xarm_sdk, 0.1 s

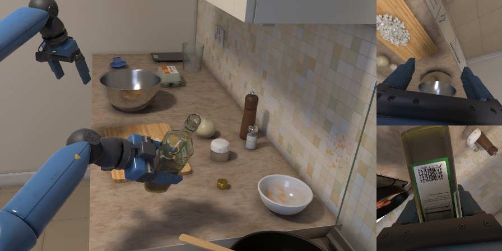R 647 -216 158, 78 -46 -42, 63 60 50, 66. L 760 240 250, 35 1 -94, -13 99 -3, 94. Camera 14 -631 637, 77 46 -44, 53 -84 5
right.set_servo_cartesian([646.6, -216.1, 157.7, 130.1, 49.1, 91.9])
right.set_gripper_position(597)
left.set_servo_cartesian([760.1, 240.1, 250.1, -177.9, 20.6, -172.0])
left.set_gripper_position(850)

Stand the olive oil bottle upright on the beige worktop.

right.set_servo_cartesian([629.7, -167.6, 160.1, 137.3, 56.6, 101.1])
right.set_gripper_position(506)
left.set_servo_cartesian([759.4, 240.4, 250.6, -177.8, 20.7, -172.0])
